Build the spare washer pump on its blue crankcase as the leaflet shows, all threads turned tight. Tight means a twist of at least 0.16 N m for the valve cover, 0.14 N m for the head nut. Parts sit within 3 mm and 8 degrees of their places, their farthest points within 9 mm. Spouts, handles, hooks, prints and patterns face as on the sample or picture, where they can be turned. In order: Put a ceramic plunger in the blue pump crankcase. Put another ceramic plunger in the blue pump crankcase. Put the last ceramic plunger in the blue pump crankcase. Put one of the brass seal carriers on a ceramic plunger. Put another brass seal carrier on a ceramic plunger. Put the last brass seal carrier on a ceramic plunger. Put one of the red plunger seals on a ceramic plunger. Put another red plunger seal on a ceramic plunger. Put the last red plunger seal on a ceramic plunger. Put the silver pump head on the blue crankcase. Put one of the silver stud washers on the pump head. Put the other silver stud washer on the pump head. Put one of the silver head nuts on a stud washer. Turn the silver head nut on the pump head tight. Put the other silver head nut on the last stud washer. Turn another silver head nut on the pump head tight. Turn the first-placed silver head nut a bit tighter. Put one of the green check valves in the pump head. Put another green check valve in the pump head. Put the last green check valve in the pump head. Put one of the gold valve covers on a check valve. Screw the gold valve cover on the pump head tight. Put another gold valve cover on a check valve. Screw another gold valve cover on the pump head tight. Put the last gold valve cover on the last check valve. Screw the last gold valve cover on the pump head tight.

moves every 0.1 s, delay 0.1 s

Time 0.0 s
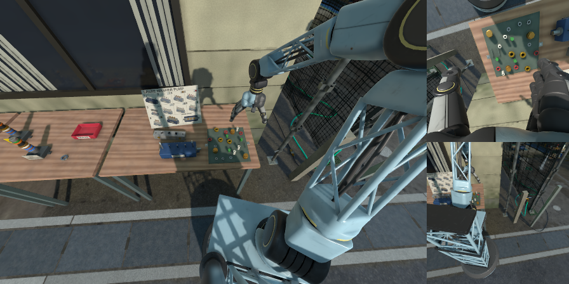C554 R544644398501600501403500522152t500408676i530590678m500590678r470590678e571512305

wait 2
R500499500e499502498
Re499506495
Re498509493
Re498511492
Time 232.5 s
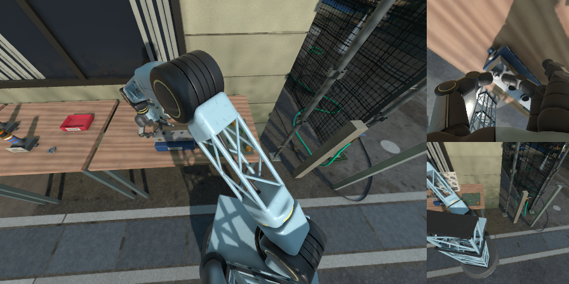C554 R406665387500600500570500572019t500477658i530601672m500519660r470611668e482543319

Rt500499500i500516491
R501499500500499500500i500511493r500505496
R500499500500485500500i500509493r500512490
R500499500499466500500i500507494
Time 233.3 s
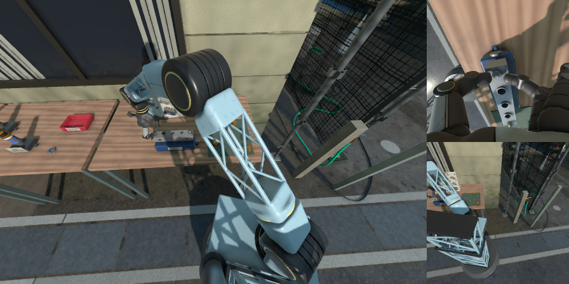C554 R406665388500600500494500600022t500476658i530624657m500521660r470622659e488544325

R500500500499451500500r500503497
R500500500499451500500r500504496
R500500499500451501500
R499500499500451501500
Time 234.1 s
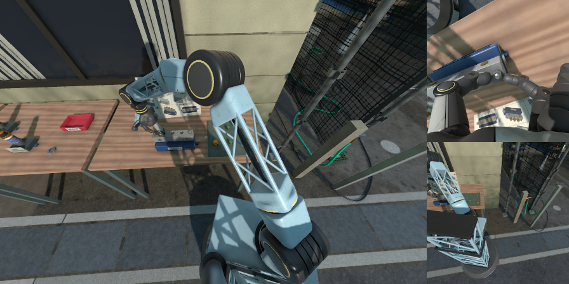C554 R406665387500600500402500521022t500476658i530624657m500521660r470622659e497548336

R500500499500451501500
R501499499500450500500e513510516
R500500499500450500500
R501500500500451501500
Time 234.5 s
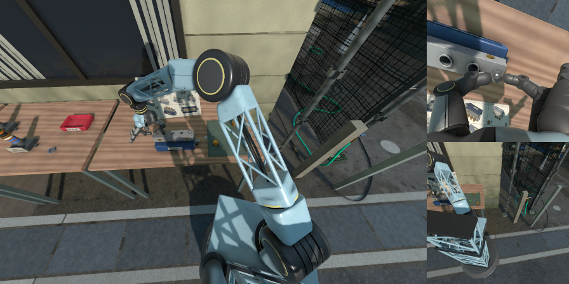C554 R406665387500600500412500452022t500476658i530624657m500521660r470622659e503551342

R501499499500451501500
R501500499500451500500
R501501500500451500500
R500500500500452500500
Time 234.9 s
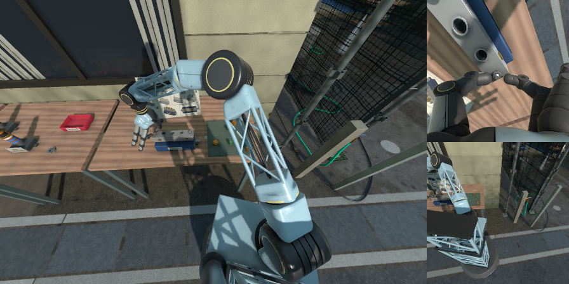C554 R406665387500600500463500407022t500476658i530624657m500521660r470622659e507555347

R501499500500453500500t500501500m500499500r500503498
R500499500500453501500t500504500m500495500
R501500500499453501500t500505500
R502500500499459500500m500495500e509513512
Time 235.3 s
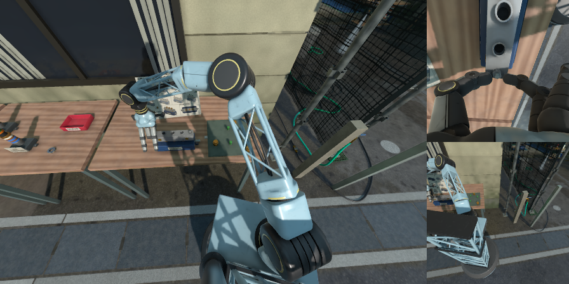C554 R406665387500600500528500404016t500479658i530624657m500518660r470624657e511560352

R501500500500473500500t500504500m500495500
R500500499500494500500t500503500m500495500
R500500499500520500500t500503500m500495500
R499500500500538500500t500504500m500495500
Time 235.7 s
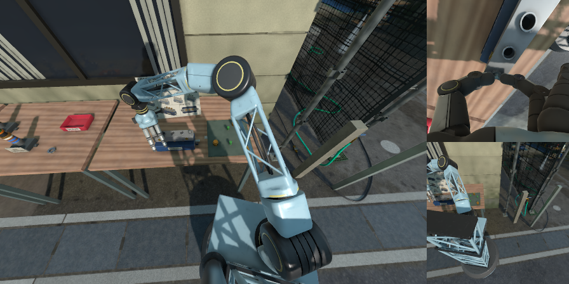C554 R406665387500600500533500406007t500483658i530624657m500513661r470625657e511561353

R499500500500546499500t500504500m500499499
R500500500500548499500t500500499m500497497e491490489
R500501500500548499500t500501498i500496503m500493495r500496504
R500501500501548500500t500502497i500493506m500490494r500493506
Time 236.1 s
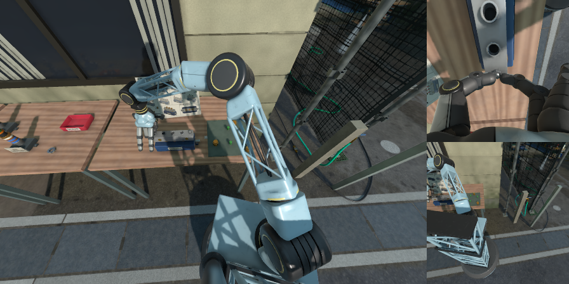C554 R406665387500600499476500403007t500483657i530623658m500514661r470624657e508557349

R500500500501549500500t500503498i500492506m500490495r500493506
R500500501500549500500i500492506r500492506
R500500501500549499500i500492506r500492506
R500500501500549499500i500492505r500492506
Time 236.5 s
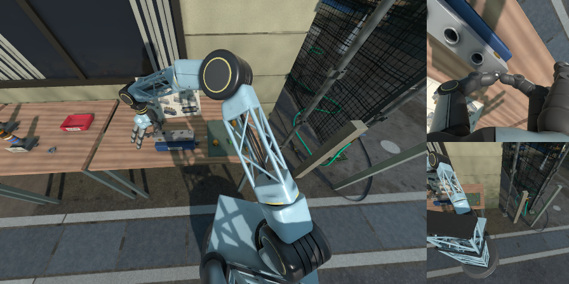C554 R405665387500600500415500448007t500483657i530613666m500513661r470613666e503552343

R501501500500549499500t500503499i500492505r500492505
R502501500500549500500i500492505r500492505
R502501500500549500500i500492505r500492505e491493489
R502501500500549500500i500492505r500492504
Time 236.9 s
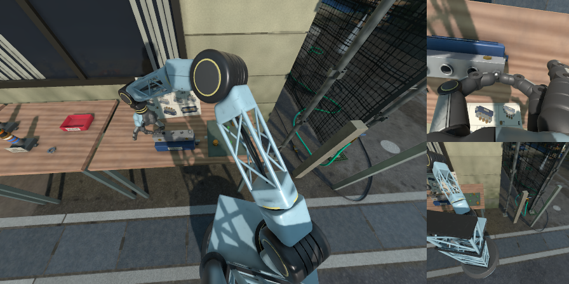C554 R405665387500600500400500506007t500483657i530604672m500513661r470605672e499549338

R502501500500548499500i500492504
R501501499500548499500i500495502r500496502
R501501499500549499500i500497501r500495502
R501501498500549500500i500498501
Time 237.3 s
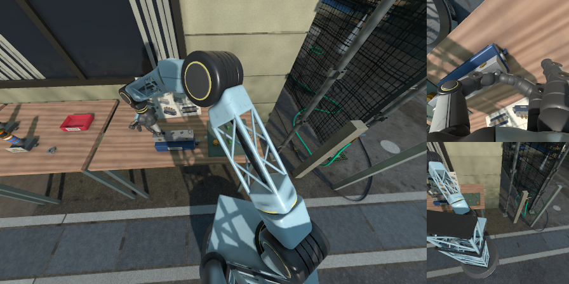C554 R406665388500600500433500574006t500483657i530596676m500513661r470597675e494546332

R501501498500549500500
R500501498500549500500
R500501498500549499500i500499500
R499501498500549499500
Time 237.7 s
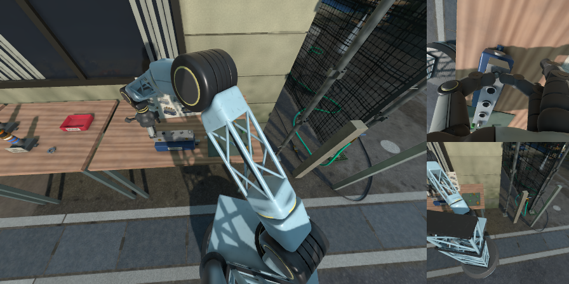C554 R406665388500600500495500600006t500483657i530594676m500513661r470595676e489544326

R499501498500549499500
R499501499500549500500
R499501499500548500500m500492495
R499501499501537499500t500501500m500496498
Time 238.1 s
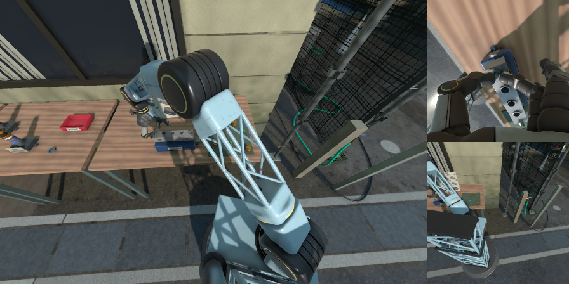C554 R407665388499600499552501585007t500483657i530594676m500513661r470595676e484543321

R499501499501523499500t500500499m500501500
R499501499500510500500t500499500
Rm500501500
R500501499500500500500t500498501m500501500
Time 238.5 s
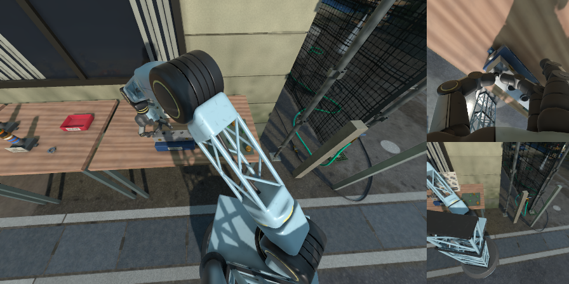C554 R406665388500600500569500572008t500483656i530594676m500514661r470595676e482543319

Rt500497501m500502500
Rt500493500i500507497m500507499r500507497
Rt500492501i500516491m500507499r500518490
Rt500494501i500517491r500520488
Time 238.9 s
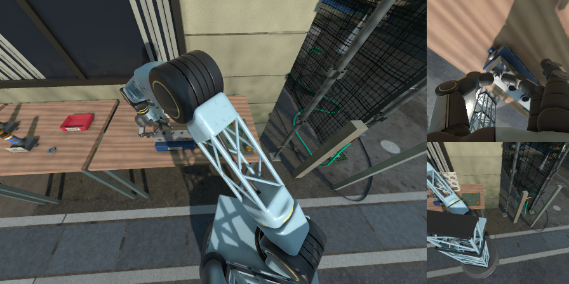C554 R406666387500600500569500572019t500477657i530601673m500520660r470602673e482543318

Rt500498501i500516490m500502500r500518488
R500500500500486500500t500501501i500514490r500513490e506501507
R500500500500467500500t500501500i500512491r500509493
R500499501500453500500
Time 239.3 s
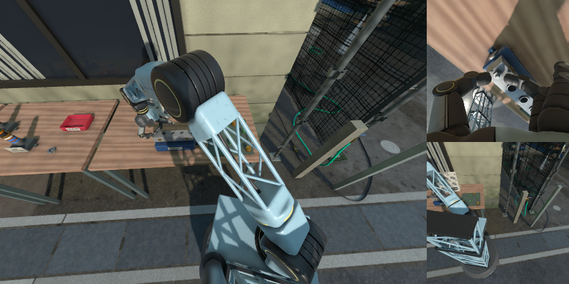C554 R406666387500600500546500589023t500476658i530622659m500522660r470623659e484543321

R500499500499450500500r500503498
R499500500499450500500i500501499r500501499
R500501500499450501500
R500500500500449501500
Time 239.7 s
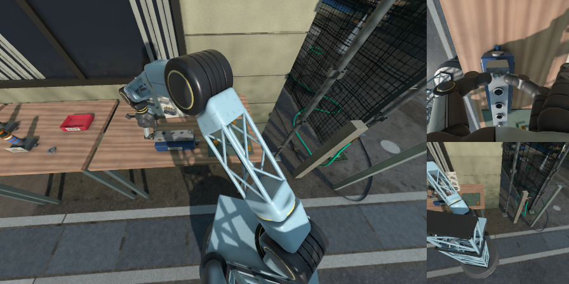C554 R406666388500600500477500597023t500476658i530624658m500522660r470624657e489545327

R500499499500449501500
R499499499500450500500
R500500499500450500500
R500500499499450501500
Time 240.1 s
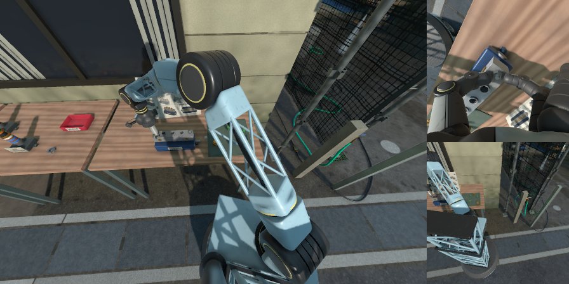C554 R406665387500600501419500558023t500476658i530624657m500522660r470624657e494546332

R501500499499450501500
R500500500500451500500
R500500499500451500500
R500499499500452500500
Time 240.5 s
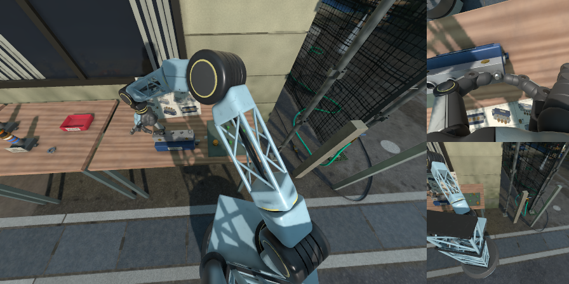C554 R406665387500600500400500501023t500476658i530624657m500522660r470624657e499549338

R501500499500452501500
R501500499500452501500e513510516
R501500499500452500500
R501499500500452500500
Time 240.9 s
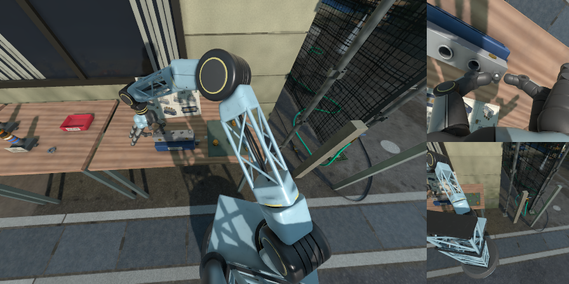C554 R406665387500600500427500431023t500476658i530624657m500522660r470624657e504552343

R500500499499452500500
R501500500499452501500
R501500500500452501500
R501500500500452501500
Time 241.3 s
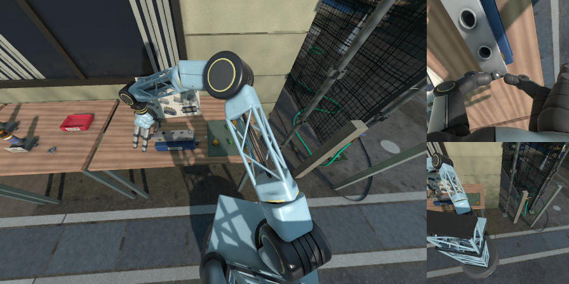C554 R406665387500600500478500402023t500476658i530624657m500522660r470624657e508556349

R500499499500452500500t500502500m500497500
R501500501500452500500t500505500m500495500
R501500500500453500500m500495500e510514513
R501500500500465501500t500504500m500495500
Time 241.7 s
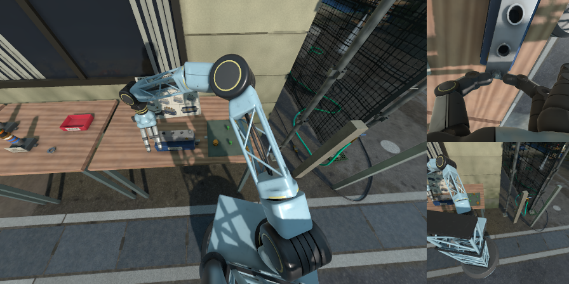C554 R406665387500600500551500414014t500480658i530624657m500517660r470624657e512562354

R501500500500481500500t500503500m500495500
R500499499500506500500t500503500m500495500
R500500499500529500500t500503500m500495500
R500500500500544500500t500504500m500495500
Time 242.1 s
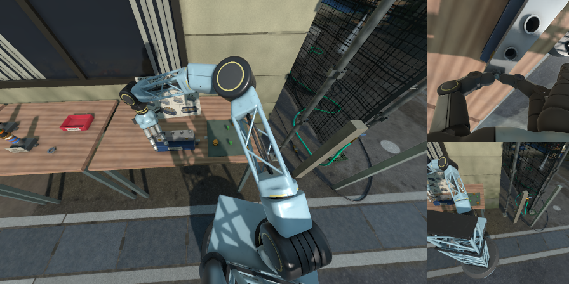C554 R406665387500600500536500407008t500483658i530624657m500513661r470624657e512562354

R500500500500548499500t500500499m500497498
R499501500500548499500t500501499i500497503m500494496r500497503
R499501500500548500500t500502498i500493506m500492494r500493506e491490489
R499500501500548500500t500503498i500493506m500491494r500493506
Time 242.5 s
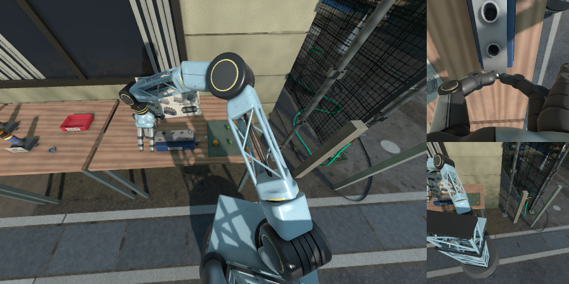C554 R406665387500600500478500403007t500482657i530622660m500513661r470622660e508556349

R500500501500548500500t500504499i500492506m500490495r500492506
R500500501500548499500t500504499i500492506r500492506
R500500501500548499500i500492506r500492506
R500501501500548499500t500503499i500492505r500492505
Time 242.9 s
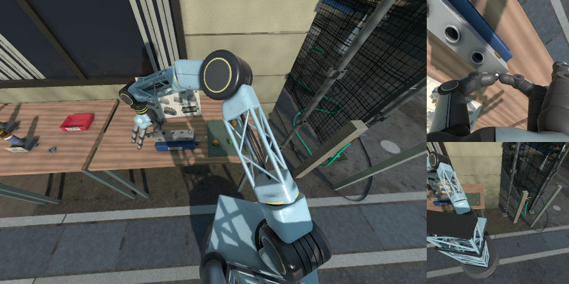C554 R405665387500600500421500438006t500483657i530612667m500513661r470612667e503552343

R501501500500548499500i500492505r500492505
R501501500500549499500i500494504m500490494r500492505e491493489
R501502500501549500500i500493504r500492505
R501502500501550500500i500496502r500494503
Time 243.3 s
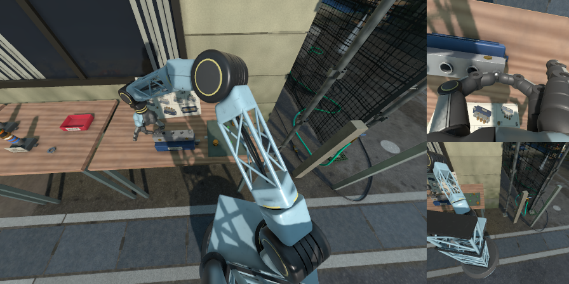C554 R405665387500600500401500511003t500484656i530602673m500510659r470601674e499549338

R501501500500550500500t500503499i500498501m500494497r500497501
R501502500500550499500t500502500m500497499r500501499
R502502500500550499500i500502498r500504498
R501502499500550499500i500503497r500505497
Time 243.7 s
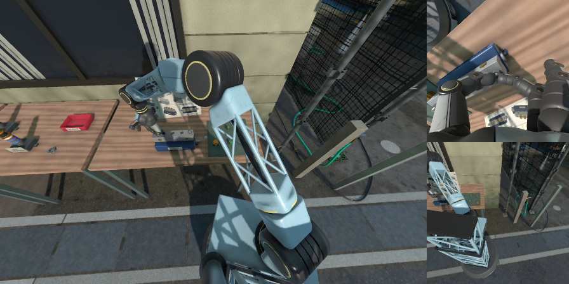C554 R406665388500600500425500566003t500484657i530602673m500510659r470601674e494546332

R501502500500550500500i500504497r500505497
R502502500500550500500
R502503500500550500500t500502499i500503498r500503498
R501503499500550499500
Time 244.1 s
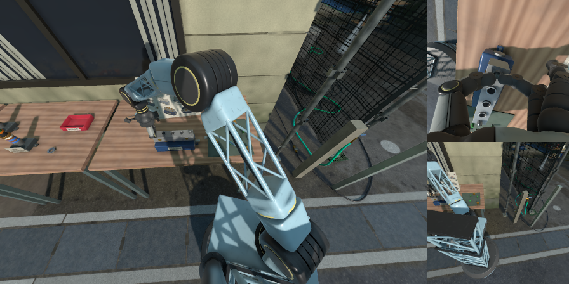C554 R406665388500600500486500599003t500484657i530606670m500510659r470606671e489544327

R501503499500550499500
R500503499500550499500
R501502499500548500500i500501500m500498500r500501500
R501502499500536500500t500501500m500499500
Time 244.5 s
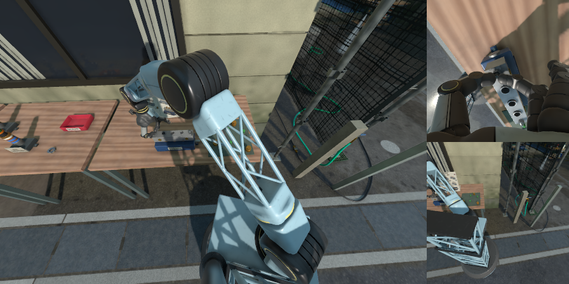C554 R406665388500600500553500585003t500484657i530607669m500510659r470607670e484543321

R501502499500522499500t500499500i500499500m500501500r500499500
R501502499500510499500
hold
Rt500498500m500502500
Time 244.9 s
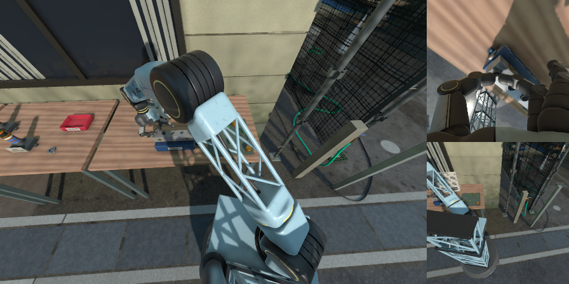C554 R407665388500600500570500572005t500483657i530606670m500511659r470606670e482543319

R500501500t500497500m500503500
Rt500492501i500506497m500509501r500506497
Rt500492501i500512493m500509501r500510494
Rt500492501i500513491m500509501r500512492
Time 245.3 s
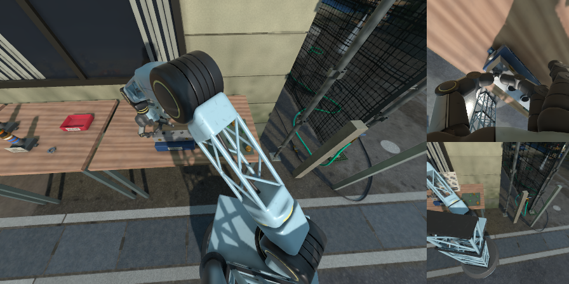C554 R406666388500600500569500572017t500477657i530612667m500518660r470612667e482544319

Rt500497501i500510493m500504501r500511492
R500500499500496500500t500501500i500507494m500501500r500508493
R500500499500478500500i500505496r500505496
R500500500500460500500t500502500r500502498
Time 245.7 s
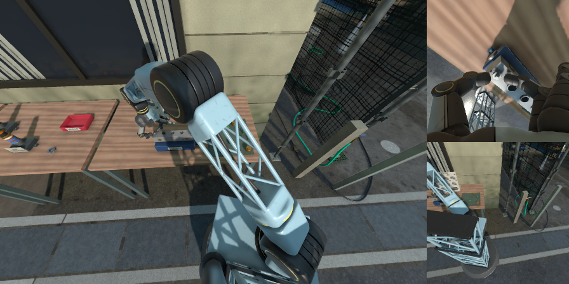C554 R406666387500600500561500579023t500475657i530623658m500522660r470621660e483544320

R500499501500451501500r500505496e516501517
R500499500500450501500r500503497
R500500500500450501500
R500500499500449500500
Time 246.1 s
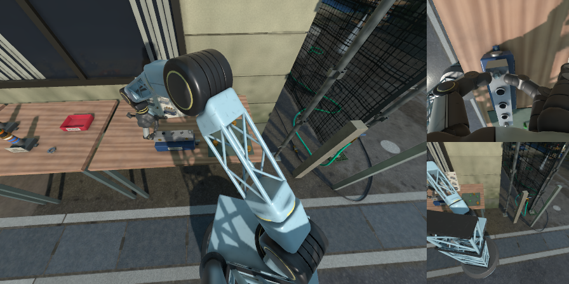C554 R406666387500600500496500600022t500476657i530625657m500522660r470624657e489544326

R500500500499449500500
R500500500499450500500
R500500500500450501500
R499500499500450501500
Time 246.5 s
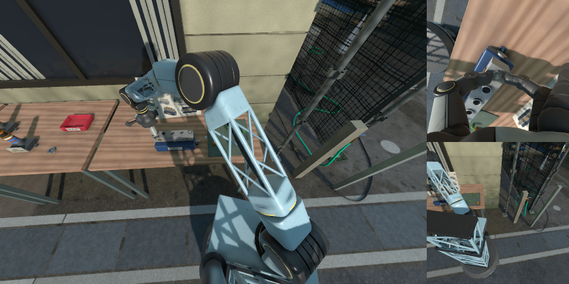C554 R406666387500600500431500573022t500476657i530625657m500522660r470625657e494546332

R500499498500450501500
R500500499499450500500
R500500499499450500500
R500499499500451500500
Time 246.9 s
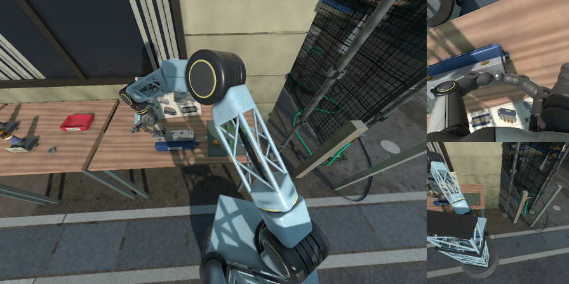C554 R406666387500600500401500510022t500476657i530624657m500522660r470625657e498549338

R500499499500452501500
R501500499500452501500
R501501500500452500500t500502500m500498500e513511516
R501500499500452500500t500505500m500495500
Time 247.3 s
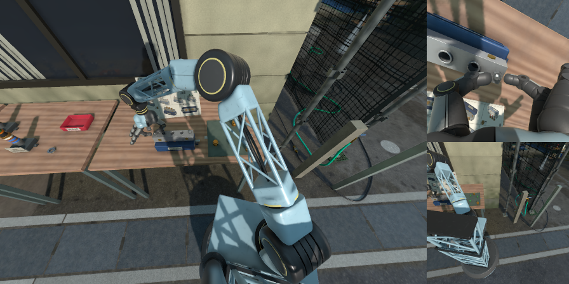C554 R406666387500600500416500445022t500476657i530624657m500521660r470625657e503552343

R501499499500454500500
R500500500499466500500m500495500
R500500500500482500500t500503500m500495500
R500500500500494500500t500498500m500495500
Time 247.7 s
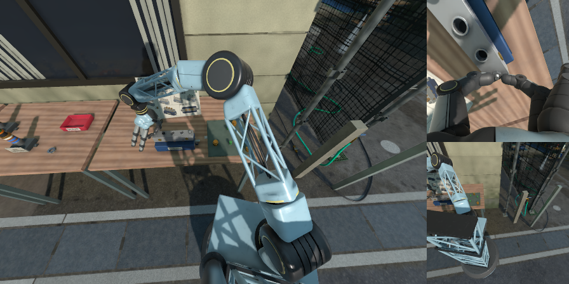C554 R406666387500600500452500412012t500480658i530624657m500515660r470625657e506555347

R501499499500501500500t500498500m500495500
R500500500500518500500m500495500
R500500501500536500500t500504498m500495497r500499501
R500500501500547500500t500515492i500495504m500479485r500494505
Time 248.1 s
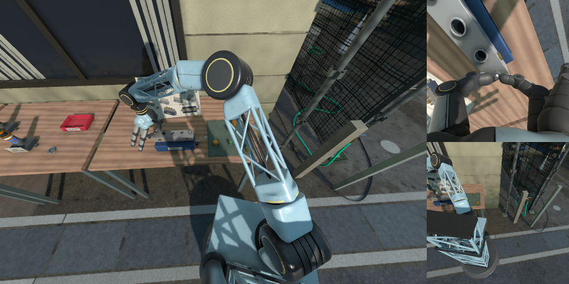C554 R406666387500600500428500431010t500479658i530624657m500513661r470624657e505554345

R500499501500550500500t500524485i500493506m500466472r500493506
R501499501500550500500t500526482i500493506m500462465r500492506
R501499501500550499500t500527481i500492506m500460464r500492506
R501500501500550499500t500527481i500492506m500459464r500492506
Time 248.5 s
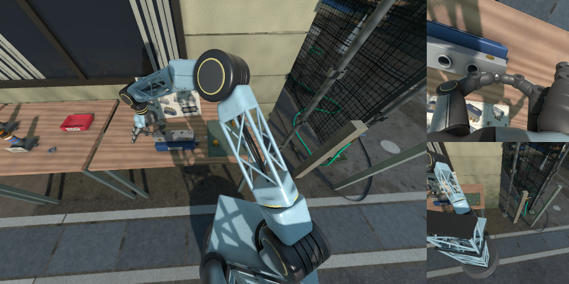C554 R406666387500600500401500485009t500481658i530617664m500513661r470616664e500550340

R501500501500550499500i500492506m500459463r500492505
R501500501501549500500i500492505r500492505e491493488
R501500501501546500500i500492505r500492505
R502500500501541500500i500493504r500492505
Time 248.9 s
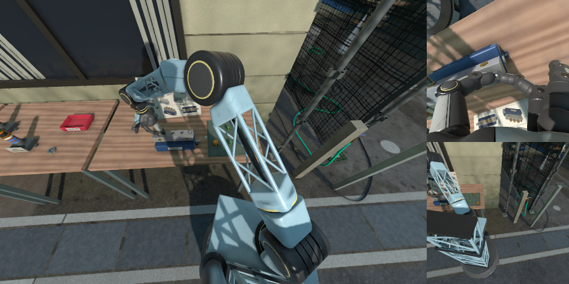C554 R406666387500600500414500551009t500482659i530606671m500514662r470606670e496547334

R502500500500534500500i500493504r500492505
R502500500500527500500i500494503r500492504
R502500500500520499500
R502500500500515499500i500496502m500458462
